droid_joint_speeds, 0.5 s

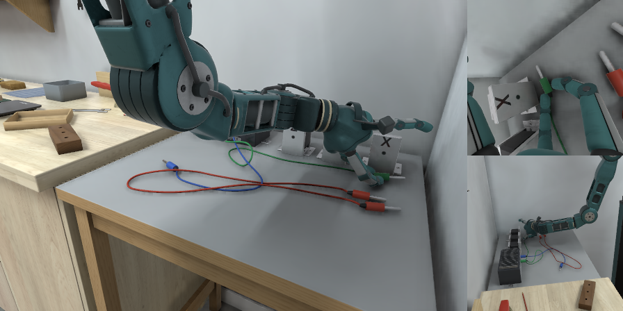R joints 12 10 71 -87 -51 -84, 512 -257 20, 30 -60 -74, -32 66 -67, 88, tips 0 -116 131, 18 11 152, -17 10 153. Torso joints 720. Base. Camera -91 -218 271, 84 38 -39, 42 -91 1

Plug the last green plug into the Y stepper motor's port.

[-0.15, 0.20, -0.23, 0.07, -0.57, 0.08, 0.35, 0.000, 0.000, 0.000, 0.000, 0.000, 0.002, -0.010, 0.005, -0.003, 0.000, 0.000, 0.000, 0.000]
